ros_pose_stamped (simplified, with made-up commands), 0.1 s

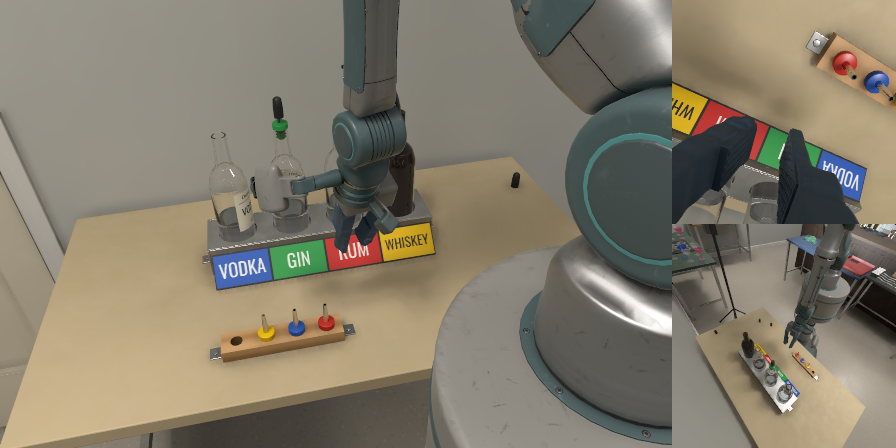R 479 147 158, 31 9 -94, -18 98 4, 24. Base. Camera -203 285 717, 79 -14 -60, -21 -98 -5
pose: {position: {x: 0.4791, y: 0.1475, z: 0.1584}, orientation: {x: -0.088, y: 0.982, z: 0.034, w: 0.162}}
gripper: {position: 0.0236}
base: {forward: 0.0000, left: 0.0000, turn_left: 0.000}

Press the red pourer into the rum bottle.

pose: {position: {x: 0.4441, y: 0.1783, z: 0.1296}, orientation: {x: -0.124, y: 0.979, z: 0.045, w: 0.153}}
base: {forward: 0.0001, left: -0.0001, turn_left: 0.000}
